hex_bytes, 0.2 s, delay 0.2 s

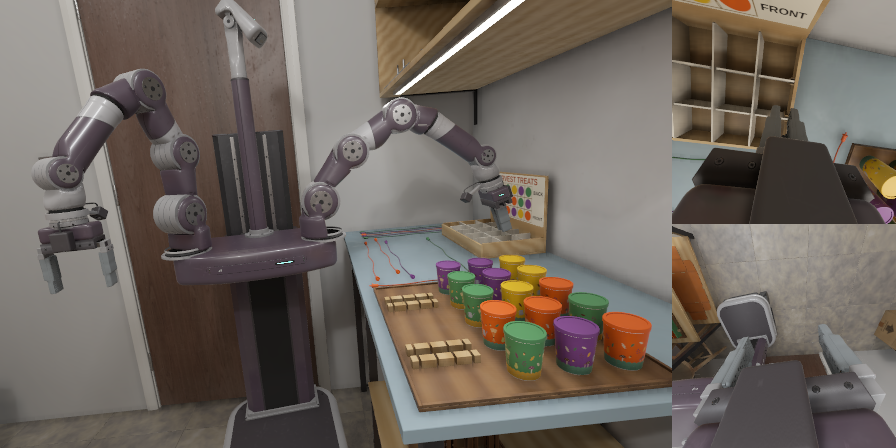R -541 217 677, 0 100 0, -99 0 -17, 94. L 488 253 1021, 31 95 1, 4 0 -100, 13. Base. Camera 347, -2 20 98, 100 8 0

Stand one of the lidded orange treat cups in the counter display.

80080080080080080000073DA297A87ED84F83780F800800800
